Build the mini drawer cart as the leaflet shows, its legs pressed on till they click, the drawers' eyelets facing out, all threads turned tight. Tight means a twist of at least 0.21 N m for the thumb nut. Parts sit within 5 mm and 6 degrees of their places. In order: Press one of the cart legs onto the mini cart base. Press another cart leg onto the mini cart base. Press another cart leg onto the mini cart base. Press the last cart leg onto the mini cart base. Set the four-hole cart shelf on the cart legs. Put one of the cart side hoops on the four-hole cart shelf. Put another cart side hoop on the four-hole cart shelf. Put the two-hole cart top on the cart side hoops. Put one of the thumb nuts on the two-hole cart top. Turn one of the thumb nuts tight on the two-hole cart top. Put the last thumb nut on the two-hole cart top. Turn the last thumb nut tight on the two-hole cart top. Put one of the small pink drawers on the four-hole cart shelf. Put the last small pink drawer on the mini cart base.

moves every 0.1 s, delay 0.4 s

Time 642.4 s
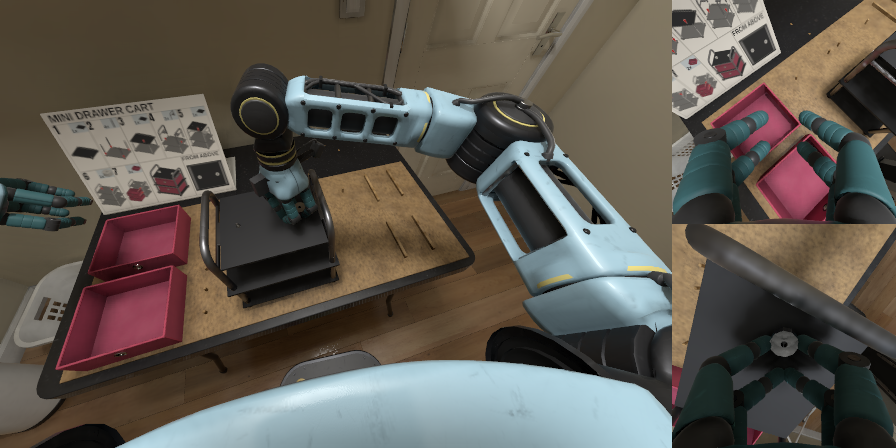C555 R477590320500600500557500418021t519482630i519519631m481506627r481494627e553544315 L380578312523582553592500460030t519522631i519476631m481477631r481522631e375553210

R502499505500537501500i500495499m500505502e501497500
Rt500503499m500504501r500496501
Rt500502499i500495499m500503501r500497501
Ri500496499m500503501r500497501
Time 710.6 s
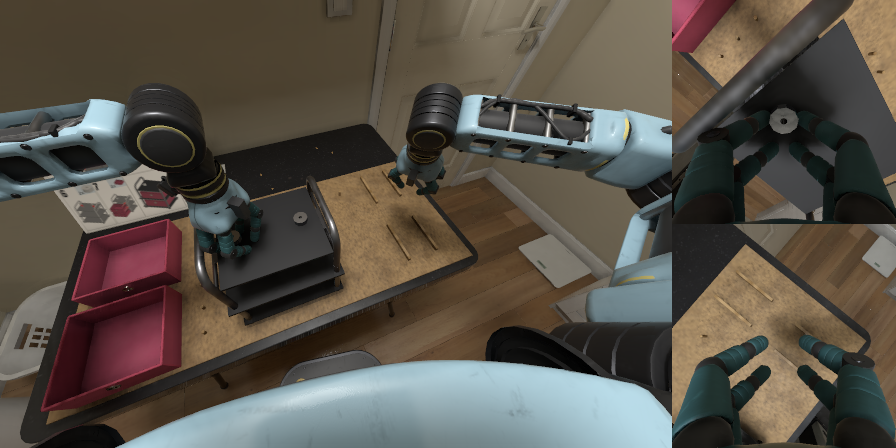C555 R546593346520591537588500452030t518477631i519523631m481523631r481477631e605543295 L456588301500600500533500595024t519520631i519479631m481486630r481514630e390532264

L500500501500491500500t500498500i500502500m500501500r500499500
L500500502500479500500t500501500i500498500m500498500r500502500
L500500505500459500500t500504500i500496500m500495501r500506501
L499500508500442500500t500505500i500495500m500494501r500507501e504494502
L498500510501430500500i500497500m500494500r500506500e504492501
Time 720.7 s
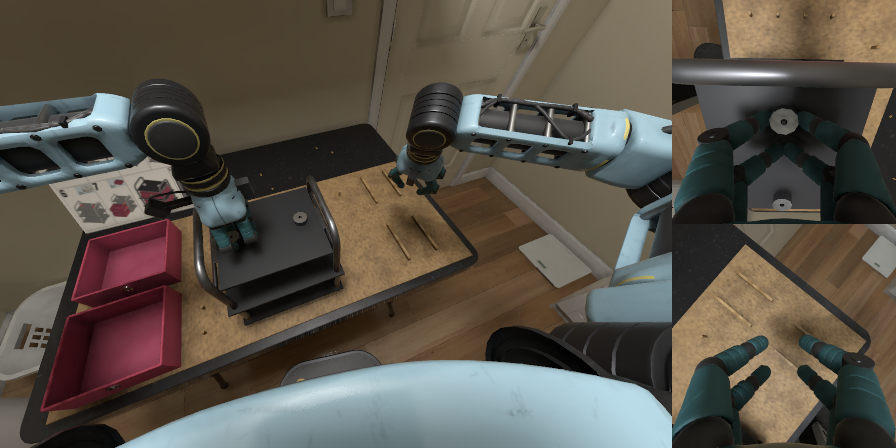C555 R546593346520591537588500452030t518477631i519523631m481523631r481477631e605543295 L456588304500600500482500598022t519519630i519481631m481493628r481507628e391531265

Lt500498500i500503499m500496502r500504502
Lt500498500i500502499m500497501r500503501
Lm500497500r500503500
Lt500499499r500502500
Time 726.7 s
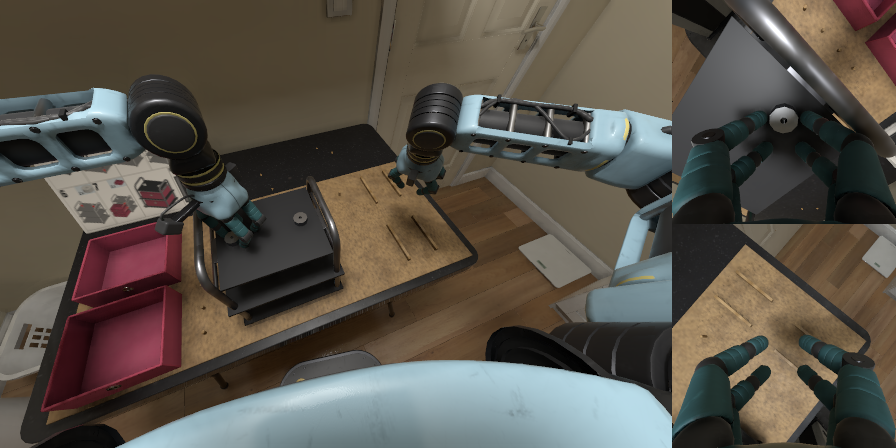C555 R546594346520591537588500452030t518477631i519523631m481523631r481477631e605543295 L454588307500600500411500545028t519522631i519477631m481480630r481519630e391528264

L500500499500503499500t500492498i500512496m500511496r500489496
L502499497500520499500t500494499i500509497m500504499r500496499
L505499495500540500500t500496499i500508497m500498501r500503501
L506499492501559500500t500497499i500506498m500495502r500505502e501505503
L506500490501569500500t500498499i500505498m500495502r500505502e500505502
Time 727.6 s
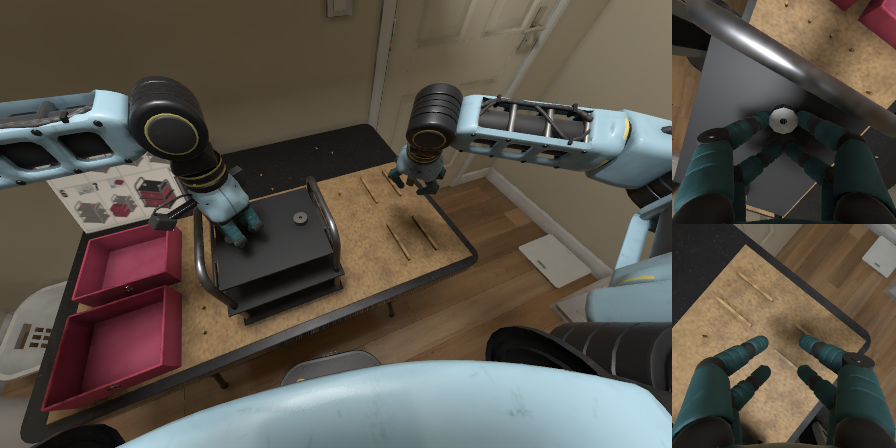C555 R546594346520591537588500452030t518477631i519523631m481523631r481477631e605543295 L455588306500600500437500578022t519518630i519480631m481489628r481510628e391530264

L499499493500537500500r500495498
L499499496m500504499
L499500498500508500500t500495499i500508498m500501500r500499500
Lt500497500i500505499m500496502r500504502
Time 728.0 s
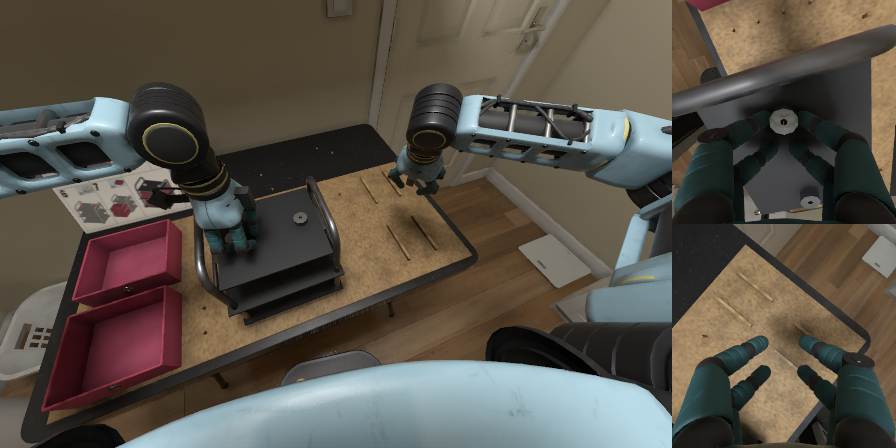C555 R546594346520591537588500452030t518477631i519523631m481523631r481477631e605543295 L457588303500600500509500600022t519519631i519481631m481487629r481513630e390532264

hold
hold
L500500501500490500500t500498499i500503499
L501500502500478500500t500499500i500501500m500501500r500499500
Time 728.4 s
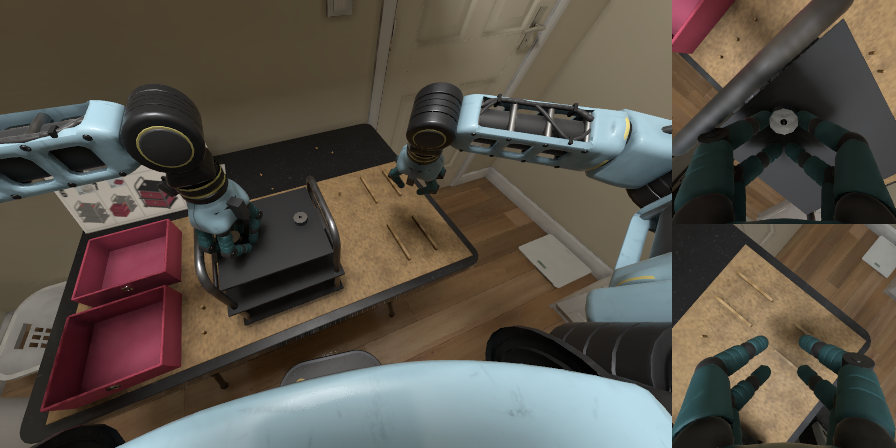C555 R546593346520591537588500452030t518477631i519523631m481523631r481477631e605543295 L456588301500600500533500594022t519519630i519481631m481491628r481509628e389532264

L500500506500459500500t500501500i500499500m500501499r500499499e503495502
L500500508500442500500t500503500i500497500m500499499r500501499e504493502
L498500510500430500500t500505500i500495500m500496500r500504500e503492501
L496500510500425500500t500506500i500494500m500491501r500510501e502493500
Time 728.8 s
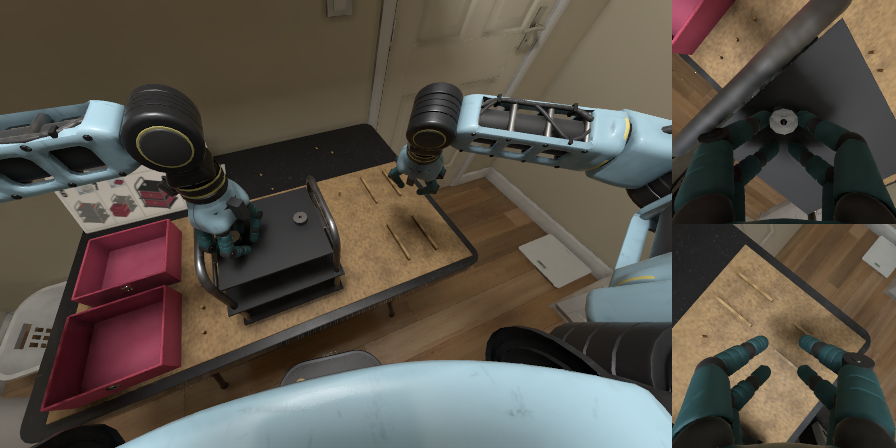C555 R546593346520591537588500452030t518477631i519523631m481523631r481477631e605543295 L456588302500600500529500596023t519519631i519480631m481487630r481513630e390532264

L494500509500423500500i500495500m500490502r500510502e501494499
L492499508500426500500t500503500i500495500r500508501e500493497
L493499505500445500500t500502500i500497500m500495501r500505501
Li500501500
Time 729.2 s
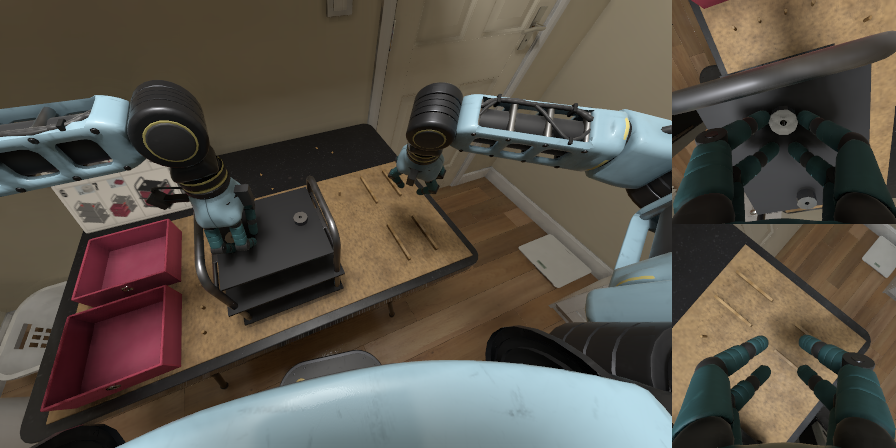C555 R546593346520591537588500452030t518477631i519523631m481523631r481477631e605543295 L456588305500600500469500595030t519522631i519477631m481486629r481514629e391530265

Lt500499500i500503500m500498500r500502500
Lt500498500
Lr500501500
Lt500498500
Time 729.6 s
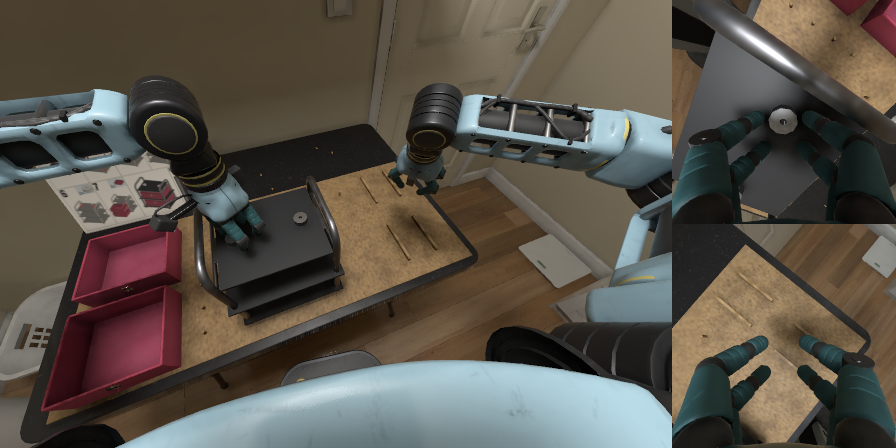C555 R546593346520591537588500452030t518477631i519523631m481523631r481477631e605543295 L454588307500600500414500550038t519526631i519472631m481477631r481523631e391528264

Lt500495500i500505500m500504500r500496500
hold
Lt500495500i500505500m500504500r500496500
Lt500499500i500502500r500498500
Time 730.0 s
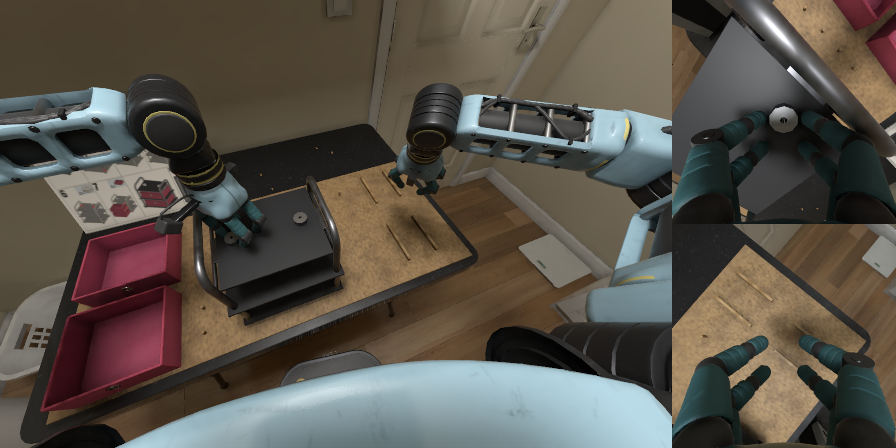C555 R546593346520591537588500452030t518477631i519523631m481523631r481477631e605543295 L454588307500600500411500545033t519524631i519475631m481476631r481524631e391528264

L500500499t500494498i500509497m500508497r500492497
Lt500492497i500513495m500512496r500488496
L500500499501503500500t500494498i500510497m500509498r500491498
L502500497501520500500t500494498i500510497m500505499r500495499
L505499495501540500500r500498500
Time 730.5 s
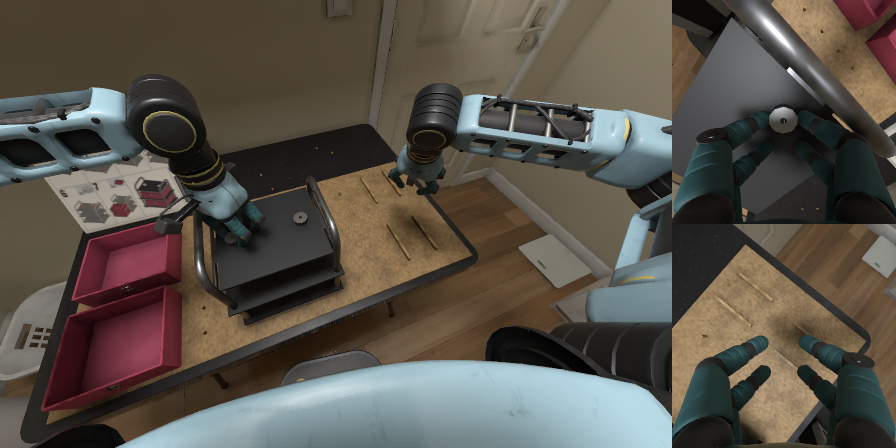C555 R546593346520591537588500452030t518477631i519523631m481523631r481477631e605543295 L454588307500600500411500545024t519520631i519479631m481481630r481519630e391528264

L506500492500559500500e501505503
L506500490500569500500r500501500e501505503
L505500488500574500500r500500499e499506501
L503499487500575500500e497507500
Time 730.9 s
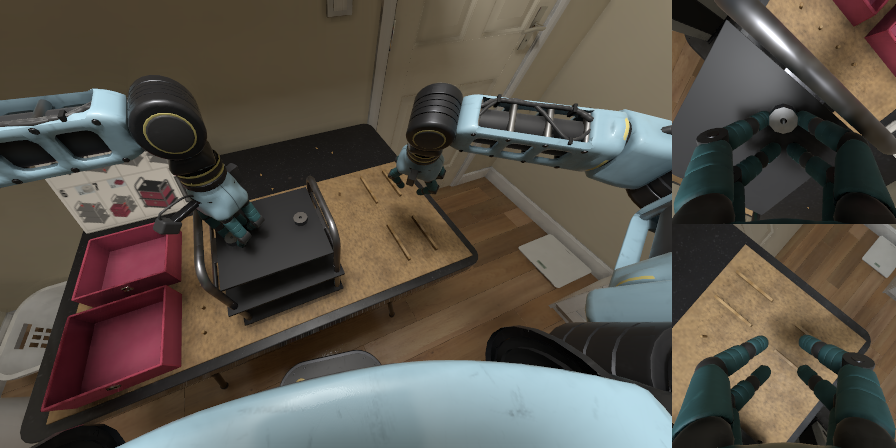C555 R546593346520591537588500452030t518477631i519523631m481523631r481477631e605543295 L455588307500600501419500559022t519519630i519480631m481489628r481511628e391529264

L501500488500567500500t500493498i500512496m500502499r500498499e496507499
L499500490500556500500t500492498i500513496m500503499r500497500
L498500493500537500500t500491497i500515495m500504498r500496499
hold
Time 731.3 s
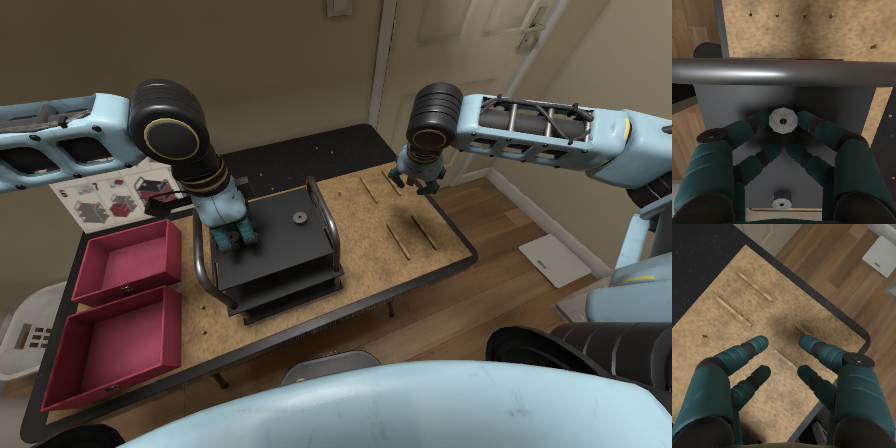C555 R546593346520591537588500452030t518477631i519523631m481523631r481477631e605543295 L456588304500600500482500598022t519519630i519480631m481489628r481510627e390531264

Lt500493498i500512496m500501500r500500501
Lt500494498i500510497m500497501r500503501
Lt500495499i500508498m500496502r500504502
Lt500496499i500507498m500495502r500505501
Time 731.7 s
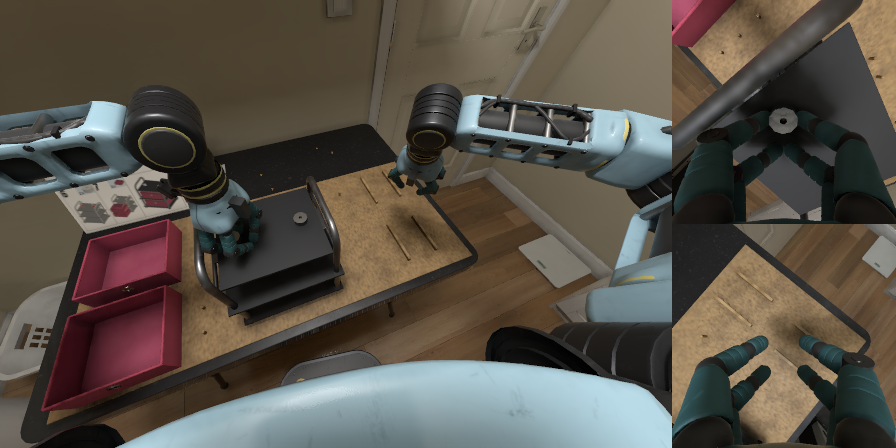C555 R546594346520591537588500452030t518477631i519523631m481523631r481477631e605543295 L456588302500600500531500595022t519518630i519481631m481492627r481507627e389533264

L500499500500499500500t500497499i500505499m500497501r500503501
L500499501500491500500t500499500i500502500m500501500r500499500
L500500503500479500500t500501500i500499500m500502499r500498499
L500500505500459500500t500503500i500497500m500500499r500500499
L499500508500442500500t500505500i500496500m500497500r500503500e504494502
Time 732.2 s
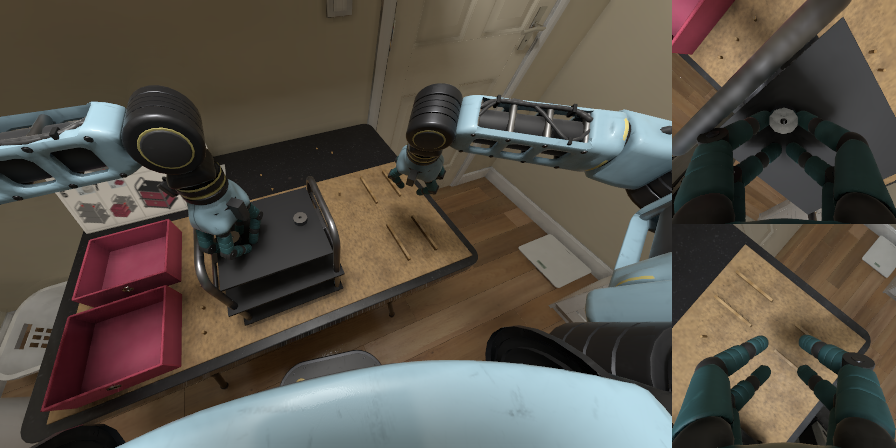C555 R546594346520591537588500452030t518477631i519523631m481523631r481477631e605543295 L456588301500600500533500594022t519519631i519480631m481489628r481511628e389533264

L498500510500430500500m500496500r500504500e504491501
L496499510500425500500t500501500i500497500m500497500e504490500
L494499509500423500500e502491498
L493499508501426500500t500499500m500498500r500502500e501492497
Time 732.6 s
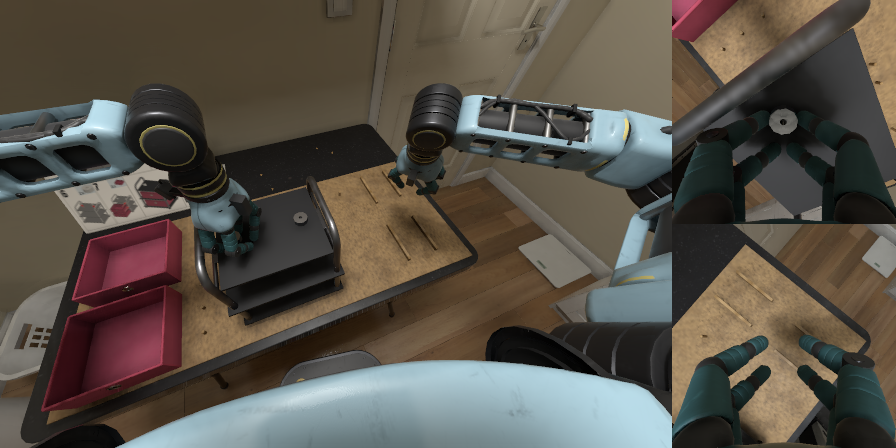C555 R546594346520591537588500452030t518477631i519523631m481523631r481477631e605543295 L456588303500600500507500600026t519521631i519478631m481489628r481511628e390532265

L494500505501445500500t500501500i500501500m500494502r500507502
L496500502i500501500m500492502r500508502
L498499500500487500500m500492502r500508502
hold
